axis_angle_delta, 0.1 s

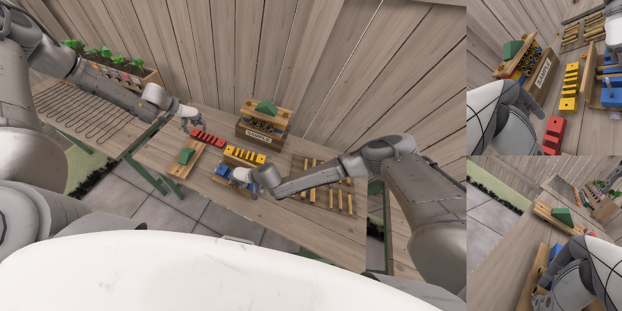R 430 53 50, -1 5 -100, 37 93 4, 6, tips 16 34 134, 17 64 135, 7 49 68, -11 47 60. L 606 296 204, 0 0 -100, -47 88 0, 41, tips 12 -11 134, 16 -91 136, 7 -47 80, -11 -43 71. Base. Camera 126 15 770, 54 11 -83, 19 -98 0

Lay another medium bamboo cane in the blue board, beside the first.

right position: 0.0 0.0 0.0; gripper: 0.8; thumb: -0.1 -0.2 0.0; index: 0.0 0.2 0.0; ring: 0.0 -0.1 0.0
left position: 0.0 0.0 0.0; rotation: 0.92 0.40 -0.03 0.1; gripper: 4.2; thumb: 0.0 0.0 0.0; index: 0.0 0.0 0.0; middle: 0.0 0.0 0.0; ring: 0.0 0.0 0.0
base: 0.0 0.0 0.0
